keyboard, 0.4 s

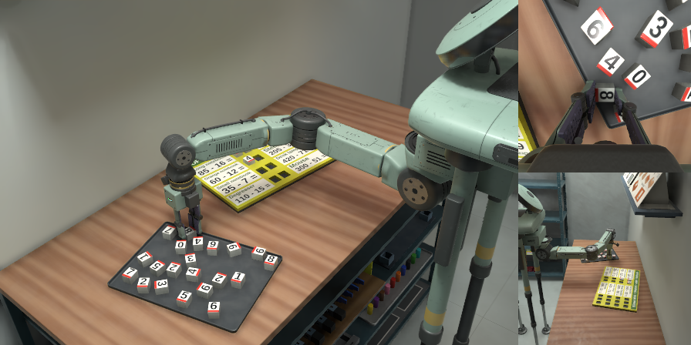R -228 992 1175, 0 100 0, -74 0 -68, 30. Base. Camera 1025, -2 57 82, 100 4 0

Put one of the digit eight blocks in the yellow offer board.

> d6 r41 w10 e2 x6
